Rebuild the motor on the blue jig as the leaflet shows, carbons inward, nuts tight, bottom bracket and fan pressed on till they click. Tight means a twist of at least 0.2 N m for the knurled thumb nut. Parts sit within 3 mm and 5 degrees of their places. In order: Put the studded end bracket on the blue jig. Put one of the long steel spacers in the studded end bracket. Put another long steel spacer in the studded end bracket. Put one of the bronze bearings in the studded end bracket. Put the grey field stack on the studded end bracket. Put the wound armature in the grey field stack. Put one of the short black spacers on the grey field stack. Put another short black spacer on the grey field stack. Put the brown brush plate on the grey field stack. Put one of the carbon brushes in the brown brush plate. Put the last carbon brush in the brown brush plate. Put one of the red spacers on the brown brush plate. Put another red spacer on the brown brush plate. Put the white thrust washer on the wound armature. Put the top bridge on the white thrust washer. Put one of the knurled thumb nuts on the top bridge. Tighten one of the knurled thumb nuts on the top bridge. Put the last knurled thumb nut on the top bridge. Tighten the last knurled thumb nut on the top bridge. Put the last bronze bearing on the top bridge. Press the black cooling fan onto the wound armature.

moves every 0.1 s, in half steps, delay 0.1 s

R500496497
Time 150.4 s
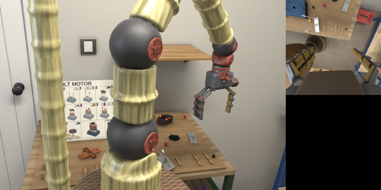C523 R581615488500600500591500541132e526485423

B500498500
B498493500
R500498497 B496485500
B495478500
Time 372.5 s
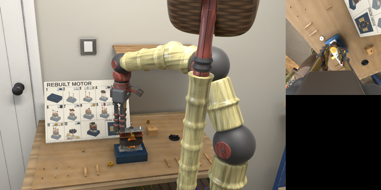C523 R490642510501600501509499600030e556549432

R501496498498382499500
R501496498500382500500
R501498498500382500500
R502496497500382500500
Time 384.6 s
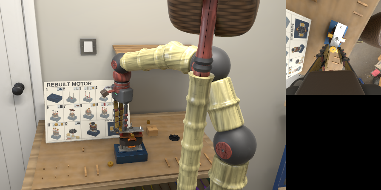C523 R490642510501600501574500433031e556549432

R504496501497380500500
R504496501497382500500
R503498500500382500500
R501498498500382500500
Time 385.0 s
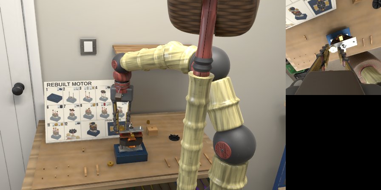C523 R490642510501600500600499504031e556549432

R501496498498382499500
R502496501498380499500
R502498501500380500500
R503498500500382500500
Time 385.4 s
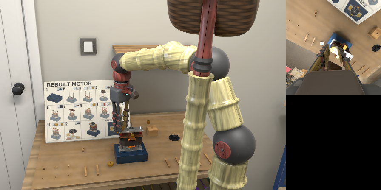C523 R490642510501600500560499580031e555549432

R504496498498382499500
R501496498498382499500
R501496498500382500500
R501496498500380500500
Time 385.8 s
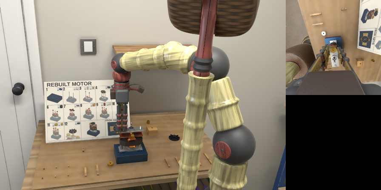C523 R490642510501600500476500597031e555549432

R504496498498380499500
R503498500498382499500
R501498498497382500500
R502496497499382502500
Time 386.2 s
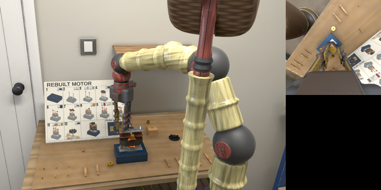C523 R490642510501600500405501532031e555549432

R504496498500382500500
R504496498500390500484
R501498498500430500500
R501498498500474500500
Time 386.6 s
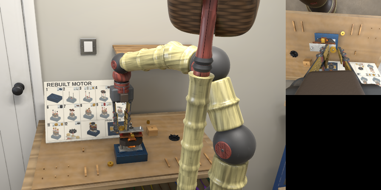C523 R490642510501600501407501463031e556549432

R503496500
hold
hold
hold
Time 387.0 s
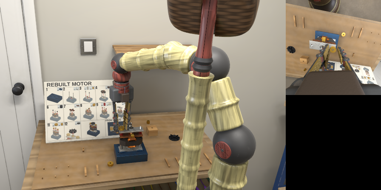C523 R490642510501600501409501459028e556549432

hold
hold
hold
hold
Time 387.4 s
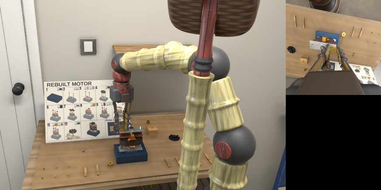C523 R490642510501600501409501459023e556549432

hold
R501496498500508500490
R501498498500550500500
R501498498500596503500
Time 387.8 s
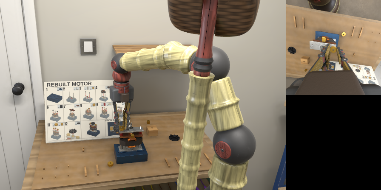C523 R490642510501600501407502464023e555549432

R501498498500616503500
R501498496502622501500
R501496498502622501500
R501496498502622501500
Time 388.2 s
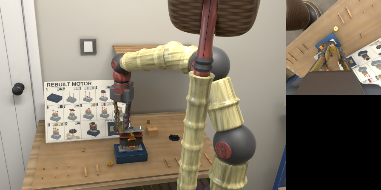C523 R490642510501600501411500545023e556549432

R501496498499622502500
R503498500500622503500
R501498498500622503500
R501498498502620501500
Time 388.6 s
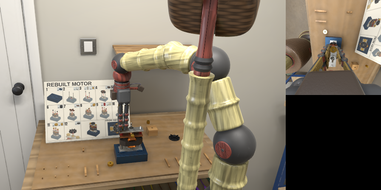C523 R490642510501600501480499598023e556549432

R501498498500620500500
R501498498500622500500
R504496498502622501500
R501496498503622502500
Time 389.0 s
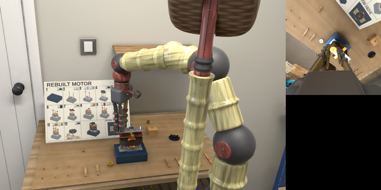C523 R490642510501600501563499578023e555549432

R502496497502620501500
R501496498500622503500
R502496497500622503500
R502496497502620501500
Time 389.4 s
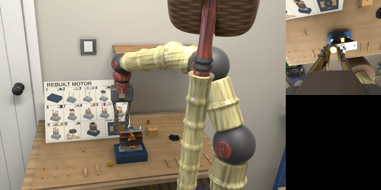C523 R490642510501600500600499500023e555549432

R502496497502622501500
R502498497502622501500
R502498497502622501500
R502498497502620501500
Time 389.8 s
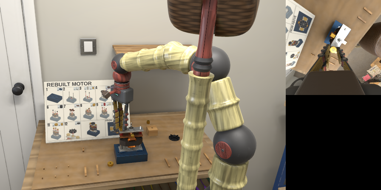C523 R490642510501600501554500416023e556549432

R502498497502620501500
R501498496500620503500
R501498496500622503500
R502498497502614501500
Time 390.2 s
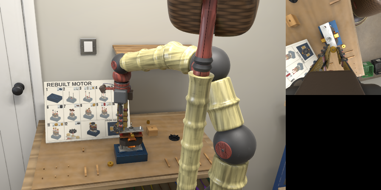C523 R490642510501600501469501405023e556549431

R500498497500572500500
hold
R502496497499506502500
hold
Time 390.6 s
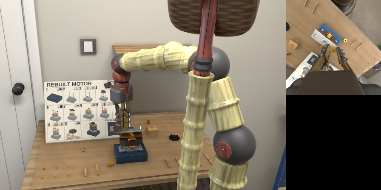C523 R490642510501600501441501419022e556549432

R502496497499500502510
R502496497500500500508
hold
hold
hold
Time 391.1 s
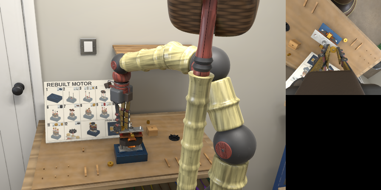C523 R490642510501600501440502420024e556549432

hold
R503498500499492502500
R503498500499454502500
R503496500498414499500
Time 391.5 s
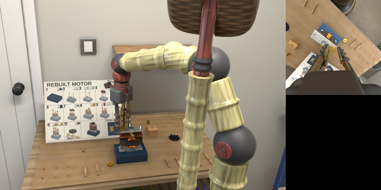C523 R490642510501600501442501419030e556549432

R503496500498396499500
R503496500500392500500
R506496499500392500500
R504496498500392500500
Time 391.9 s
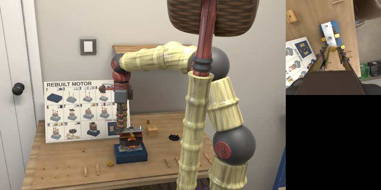C523 R490642510501600501519501402031e556549432

R503498500498392499500
R503498500498392499500
R504496501498392499500
R504496501497392500500
